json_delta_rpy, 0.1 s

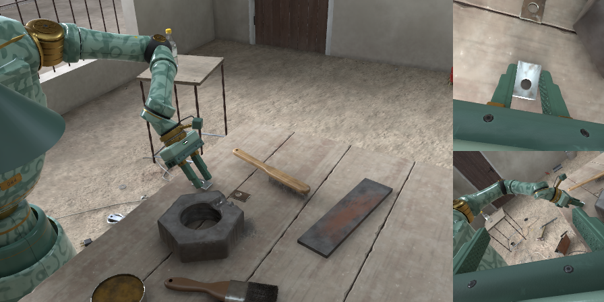R 408 -120 1099, 4 99 -15, 93 -9 -37, 110. L 561 283 796, 59 0 -81, 0 -100 0, 31. Camera 1157 -442 1447, -49 70 -52, 83 55 -6

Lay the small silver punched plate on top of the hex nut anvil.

{"right": {"position": {"x": 0.0, "y": 0.1, "z": 0.0}}, "left": {"position": {"x": 0.6, "y": -3.3, "z": 21.0}, "rotation": {"roll": -0.3, "pitch": 0.4, "yaw": -0.5}, "grip": 0.16}}
